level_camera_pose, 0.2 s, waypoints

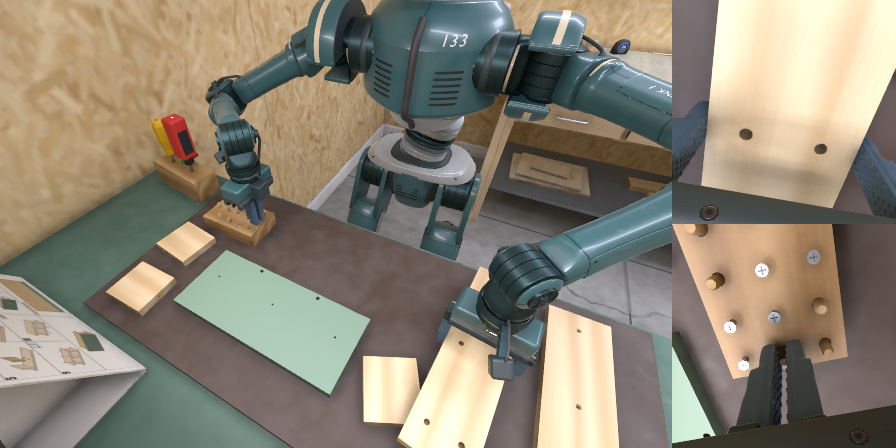R -197 515 557, 0 100 0, 48 0 88, 6. L 219 526 235, 0 100 0, -82 0 57, 100. Base. Camera 1429, -1 70 72, 100 2 0
R451629389500600500548500588006 L555631309500600500418500557100 B500500500

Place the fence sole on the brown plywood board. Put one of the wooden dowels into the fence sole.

R451629389500600500548500588000 L545630319500600500438500578086
